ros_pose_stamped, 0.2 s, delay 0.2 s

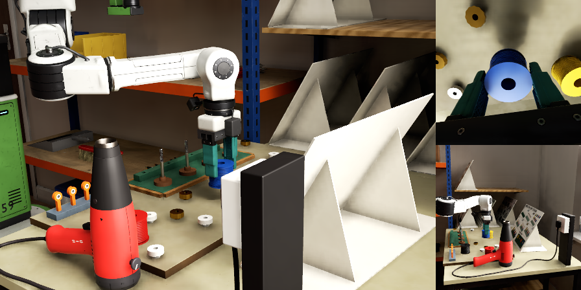R 891 2 97, 0 0 -100, 1 100 0, 58. Base. Camera 1597 -908 484, -59 76 -28, 79 61 -3
pose: {position: {x: 0.8912, y: 0.0024, z: 0.0968}, orientation: {x: 0.003, y: 1.000, z: 0.001, w: 0.001}}
gripper: {position: 0.0577}
base: {forward: 0.0000, left: 0.0000, turn_left: 0.000}

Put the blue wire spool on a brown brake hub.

pose: {position: {x: 0.8327, y: -0.0013, z: 0.1631}, orientation: {x: 0.003, y: 1.000, z: 0.001, w: 0.000}}
gripper: {position: 0.0477}
base: {forward: 0.0002, left: 0.0000, turn_left: 0.000}
